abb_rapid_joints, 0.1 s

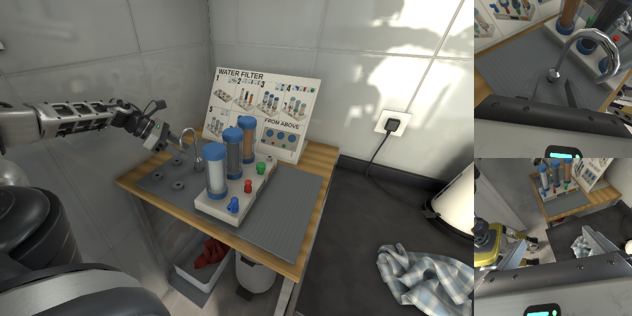R joints 61 60 -24 108 -56 90 -39, 387 -192 1177, 5 80 -59, 100 0 7, 110. L joints 80 95 -97 76 -34 57 -84, 412 539 949, 58 -47 -67, -65 -76 -1, 50. Torso joints 416. Base. Head 41 35. Camera 107 57 1306, 62 53 -58, 65 -76 0
T_ROB_R: MoveAbsJ [61.1,60.0,-24.4,107.6,-56.1,90.1,-39.3], vmax, fine, tool0;
T_ROB_R: g_MoveTo 110.0;
T_ROB_L: MoveAbsJ [79.7,95.5,-97.2,75.6,-34.0,56.9,-84.0], vmax, fine, tool0;
T_ROB_L: g_MoveTo 49.8;
Set_torso [416.1];
Set_base [0.0,0.0,0.0];
Set_head [40.5,35.3];

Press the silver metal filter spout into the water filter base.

T_ROB_L: MoveAbsJ [78.9,94.9,-98.7,74.8,-30.9,57.3,-87.1], vmax, fine, tool0;
